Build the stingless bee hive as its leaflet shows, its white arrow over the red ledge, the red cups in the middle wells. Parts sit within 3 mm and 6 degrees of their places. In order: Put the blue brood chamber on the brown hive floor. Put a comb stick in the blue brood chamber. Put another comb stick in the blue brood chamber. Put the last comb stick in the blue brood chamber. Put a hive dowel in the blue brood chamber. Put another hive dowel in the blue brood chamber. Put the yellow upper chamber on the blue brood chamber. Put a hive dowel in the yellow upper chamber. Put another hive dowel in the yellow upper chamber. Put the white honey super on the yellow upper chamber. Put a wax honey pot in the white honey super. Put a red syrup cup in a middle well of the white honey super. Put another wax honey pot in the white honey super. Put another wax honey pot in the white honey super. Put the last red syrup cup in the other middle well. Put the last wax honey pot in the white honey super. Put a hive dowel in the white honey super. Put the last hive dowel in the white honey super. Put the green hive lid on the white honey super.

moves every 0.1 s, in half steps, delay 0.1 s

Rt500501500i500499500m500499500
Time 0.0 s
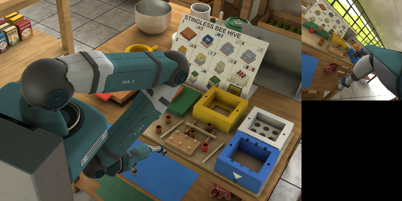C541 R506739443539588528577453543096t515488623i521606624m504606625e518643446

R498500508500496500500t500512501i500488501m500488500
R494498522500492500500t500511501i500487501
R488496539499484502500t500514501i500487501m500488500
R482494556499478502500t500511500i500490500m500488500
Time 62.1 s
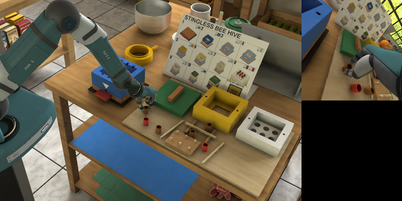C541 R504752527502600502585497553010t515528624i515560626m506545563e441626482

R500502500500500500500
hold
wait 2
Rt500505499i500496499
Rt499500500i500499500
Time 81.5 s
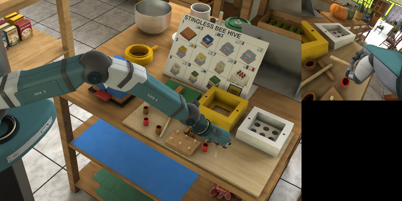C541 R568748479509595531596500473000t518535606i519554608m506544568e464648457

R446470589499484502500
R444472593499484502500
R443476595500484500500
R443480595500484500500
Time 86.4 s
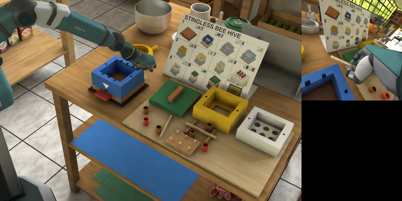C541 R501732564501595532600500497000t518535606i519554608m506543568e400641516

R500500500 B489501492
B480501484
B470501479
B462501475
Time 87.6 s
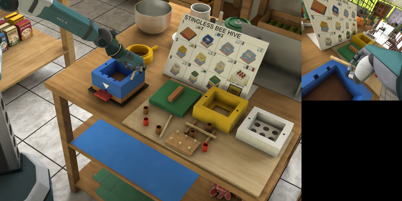C541 R490732562511595531595500468000t518535606i519554608m506543568e379641545

R500500500 B427504449
B429504450
B432503453
B436503456
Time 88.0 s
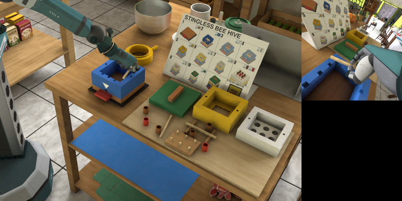C541 R484732562515595529589500454000t518535606i519554608m506543568e372641563

B441502459
B448502463
R500500500 B455502469
B462501474
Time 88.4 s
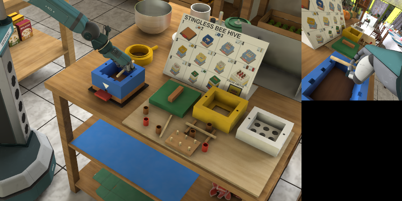C541 R480732563518595527583500444000t518535606i519554608m506543568e368641576

B471501482
B480500488
R501500498 B489500494
hold
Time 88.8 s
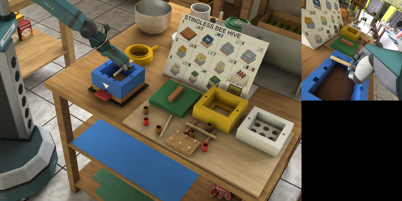C541 R479732566519595526581500441000t518535606i519554608m506543568e368641583

hold
hold
hold
R499500502
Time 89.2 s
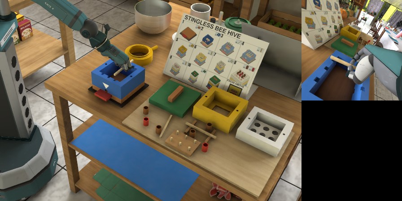C541 R479732566519595526581500441000t518535606i519554608m506543568e368641583

hold
hold
hold
hold
R501508498502504496500
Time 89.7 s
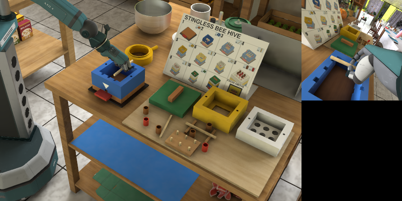C541 R479732565519595526581500441000t518535606i519554608m506543568e368641583

R501518498504506495500
R499522497505508494500
R501516498503506495500
R501508498502504496500
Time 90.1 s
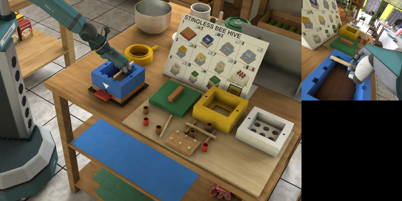C541 R479735565524593528578499438000t518535606i519554608m506543568e368643582

hold
hold
hold
R500500500501502503500
R501500498504502506500
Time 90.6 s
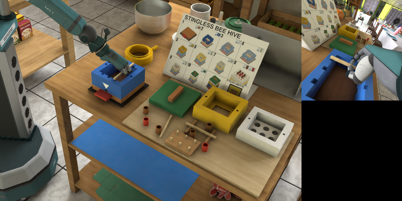C541 R479736565524593528578499437000t518535606i519554608m506543568e368643582

R503502499504502506500
R502502501502502505500
hold
hold
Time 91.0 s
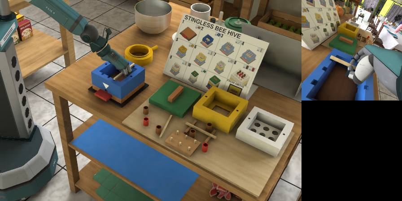C541 R480736565521593530577503436000t518535606i519554608m506543568e369645582

R498500499
hold
hold
R500502500501502503500
R500504500503502504500
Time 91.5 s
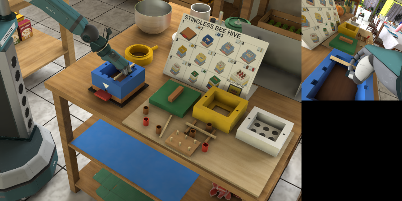C541 R479737565521593530576504436000t518535606i519554608m506543568e369645582

R500508500
R500508500
R500508500
R500508500
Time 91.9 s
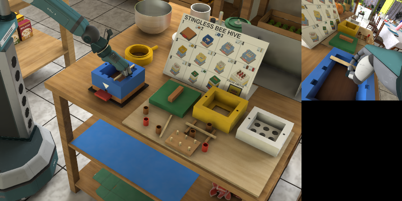C541 R480738565520593531576505435000t518535606i519554608m506543568e370646582

R498510499
R497512501
R500500500
hold
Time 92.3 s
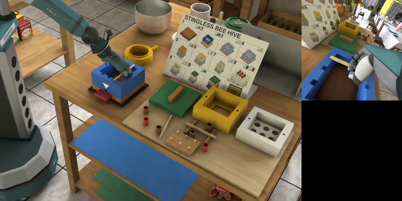C541 R479738565520593531576505435000t518535606i519554608m506544568e370646582

hold
hold
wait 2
R499496502
R499494502
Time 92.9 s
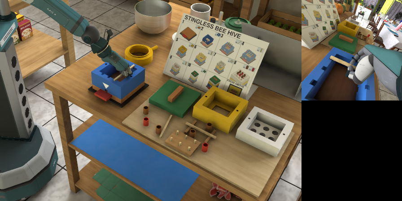C541 R480738565520593531576505435000t518535606i519554608m506544568e370646582

R499490502
R499490502
R500492500
hold
